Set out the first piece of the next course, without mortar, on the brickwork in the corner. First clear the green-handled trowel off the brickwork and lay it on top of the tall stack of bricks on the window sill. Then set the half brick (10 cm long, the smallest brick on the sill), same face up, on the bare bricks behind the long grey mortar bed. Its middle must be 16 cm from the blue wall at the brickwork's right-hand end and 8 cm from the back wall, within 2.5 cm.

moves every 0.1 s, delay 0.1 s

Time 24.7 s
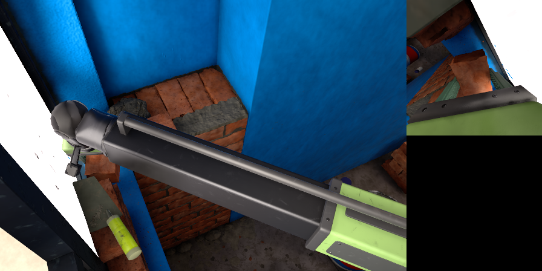C556 R432703372498597523400500492076e456637348

R501467499e500472501
R501473500e500475503
R500482500e500484504
Re500494502
hold
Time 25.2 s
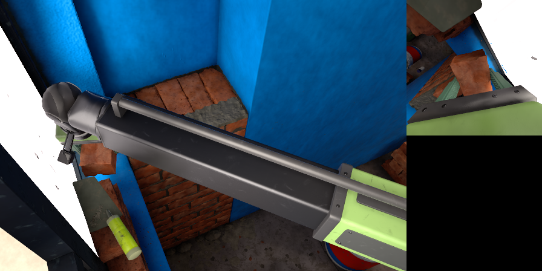C556 R432693372498598521400500492076e456628349

hold
R509499511
R517499523500498500500
R528499538500496500500
R534499547500494500500
R538499552500493500500
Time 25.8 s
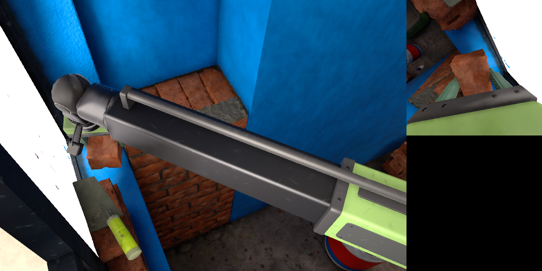C556 R438693381498598521401500489076e463628358

R539499554500492500500
R539499554500492500500
R539499554500492500500
R539499554500492500500
R539499554500493500500
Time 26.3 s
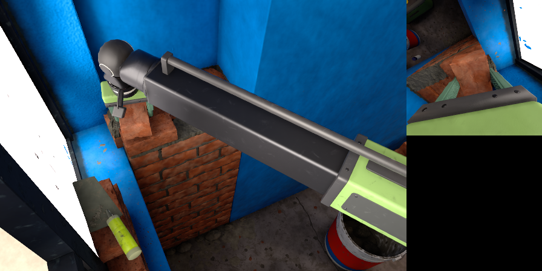C556 R452693402495598520402500479076e477628375

R539499554500493500500
R539499554500492500500
R539499554500492500500
R538499553501492500500
R533499546501493500500
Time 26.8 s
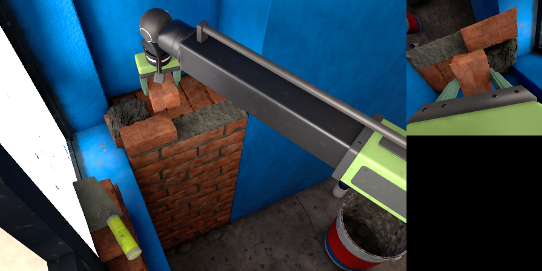C556 R470694429493598519406499466076e496628401

R527499537501495500500
R519499525500497500500
R512499515500498500500
R507499508
hold
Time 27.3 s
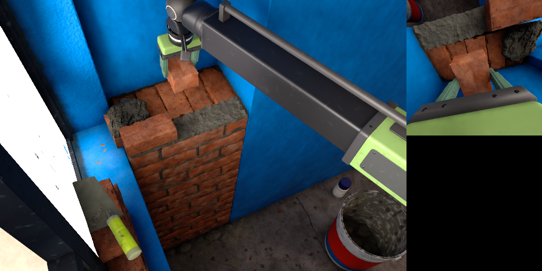C556 R479693442491598519408499460076e503628412

R501499500
hold
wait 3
R500504499e500507499
R500512499e500514499
R501522499e499521501
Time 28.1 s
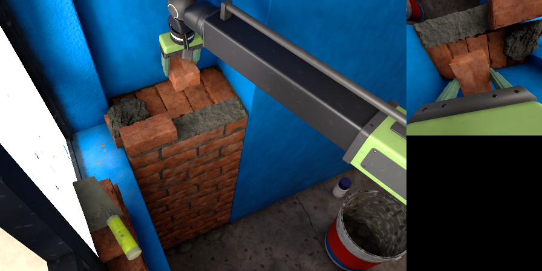C556 R480694443491598519408500460076e503629412

R501529500e499526502
R501532500e499528502
R500531500e499528502
R500531499e499528500
R500529499e500528499
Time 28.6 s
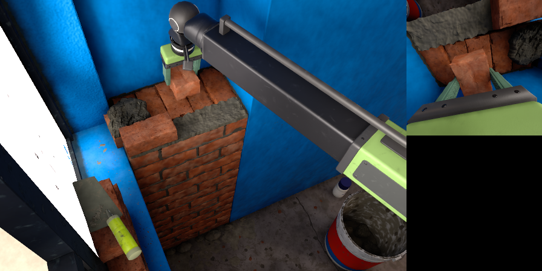C556 R480706443491598519408500460076e503641412

R501523499e501527497
R501514499e501518497
Re500508499
hold
R500500500
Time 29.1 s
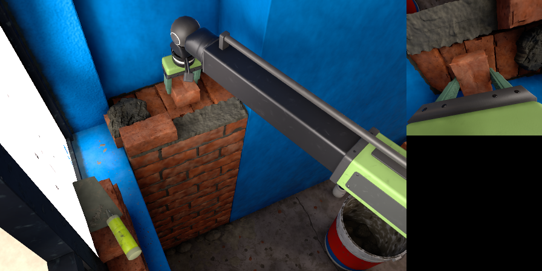C556 R480713442491598519408500460076e503648412

hold
hold
R500502500500500500518
hold
hold
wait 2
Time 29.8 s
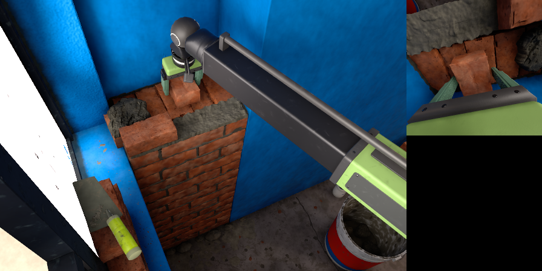C556 R480714442491598519408500460094e503648412

hold
R500499500
R500494500e499494501
R500487500e499487501
R500478500e500480500
R500470500e501475498
R500465500e501472497
R500465500e501472497
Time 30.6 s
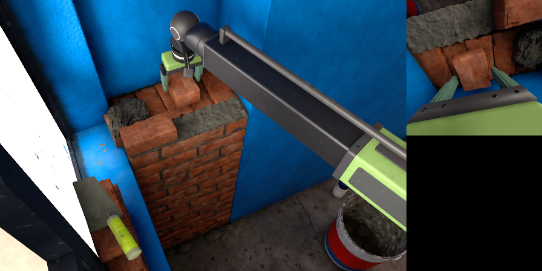C556 R480708442491598520408500460094e503642411

R500467500e500472499
R500467501e500472500
R500466501e500472500
R500467500e500472500
R500467500e500472500
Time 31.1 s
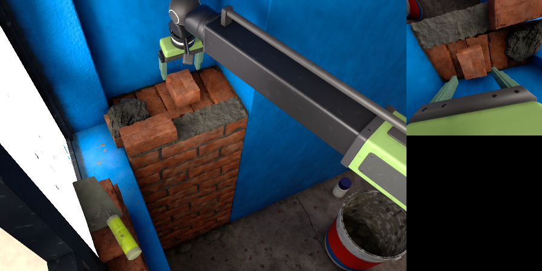C556 R480694443491597520408500460094e503627411

R500468500e499472500
R500472500e498472503
R500479500e498478503
hold
hold
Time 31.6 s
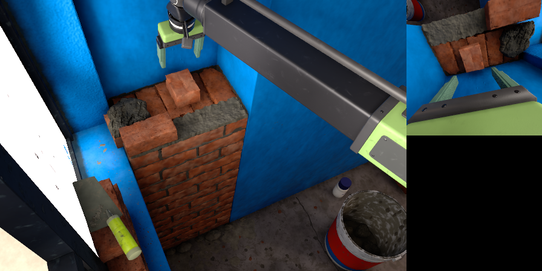C556 R480682443491598520408500460094e503617412

hold
hold
hold
hold
hold
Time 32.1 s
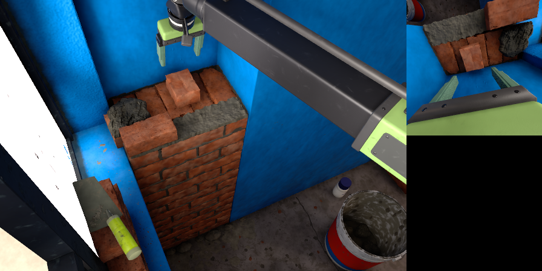C556 R480682443491598519408500460094e503617412

hold
hold
hold
hold
hold
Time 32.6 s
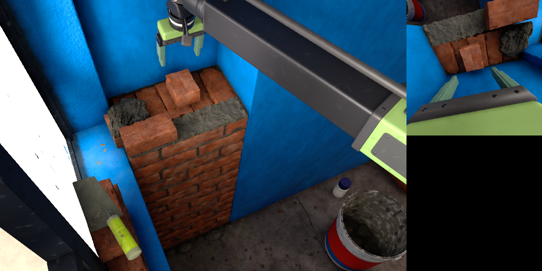C556 R480682443491598519408500460094e503617412

done
